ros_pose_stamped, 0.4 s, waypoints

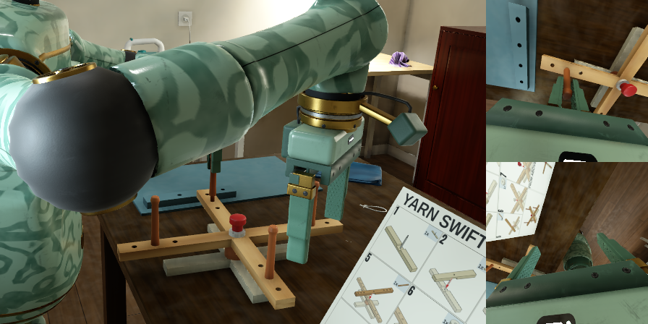R 419 -379 317, 0 -1 -100, -66 -75 1, 110. L 442 257 154, 1 0 -100, 15 -99 0, 15. Base. Camera 187 -877 585, 26 90 -34, 97 -26 5
right_pose: {position: {x: 0.4189, y: -0.3793, z: 0.3175}, orientation: {x: 0.935, y: -0.355, z: -0.001, w: 0.003}}
right_gripper: {position: 0.1100}
left_pose: {position: {x: 0.4424, y: 0.2566, z: 0.1540}, orientation: {x: -0.997, y: -0.074, z: -0.005, w: 0.002}}
left_gripper: {position: 0.0154}
base: {forward: 0.0000, left: 0.0000, turn_left: 0.000}

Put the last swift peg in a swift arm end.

right_pose: {position: {x: 0.4188, y: -0.3792, z: 0.3176}, orientation: {x: 0.935, y: -0.355, z: -0.001, w: 0.003}}
left_pose: {position: {x: 0.4433, y: 0.2565, z: 0.1440}, orientation: {x: -0.997, y: -0.075, z: -0.006, w: 0.001}}
left_gripper: {position: 0.0083}
base: {forward: 0.0000, left: -0.0001, turn_left: 0.000}
